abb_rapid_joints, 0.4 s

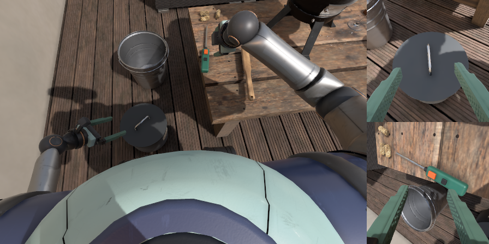R joints 40 35 -47 106 24 -81 -41, 552 -189 542, 62 -1 -79, -79 1 -62, 59. L joints -16 22 4 94 68 -57 108, 371 235 342, 45 -57 -69, -78 -62 0, 80. Torso joints 10. Camera 95 -8 1004, 36 -5 -93, -14 -99 0
T_ROB_R: MoveAbsJ [39.6,34.7,-46.9,105.8,24.1,-81.3,-41.3], vmax, fine, tool0;
T_ROB_R: g_MoveTo 58.6;
T_ROB_L: MoveAbsJ [-16.3,22.2,4.4,94.0,67.8,-56.8,108.0], vmax, fine, tool0;
T_ROB_L: g_MoveTo 79.5;
Set_torso [10.2];

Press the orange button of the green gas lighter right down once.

T_ROB_R: MoveAbsJ [39.0,36.3,-46.2,110.2,24.7,-84.0,-40.1], vmax, fine, tool0;
T_ROB_R: g_MoveTo 80.0;
